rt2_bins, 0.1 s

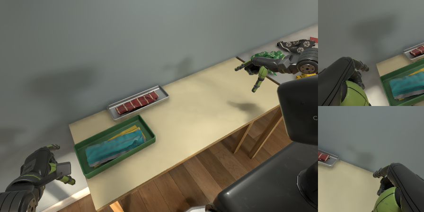R 412 -350 1005, 25 30 -92, 97 -8 24, 71, tips 15 -12 123, 15 105 124, 7 43 74, -10 40 66, -21 39 59. L 415 385 1000, 25 -30 -92, -97 -8 -24, 72, tips 15 12 123, 15 -105 124, 7 -43 74, -10 -40 66, -22 -39 59. Base. Camera 53 259 1515, 59 -32 -74, -50 -87 -2

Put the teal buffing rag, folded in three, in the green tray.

0 129 128 128 129 128 128 66 128 128 128 128 128 128 128 128 128 128 128 128 128 128 128 128 128 128 128 128 128 65 128 128 128 128 128 128 128 128 128 128 128 128 128 128 128 128 128 128
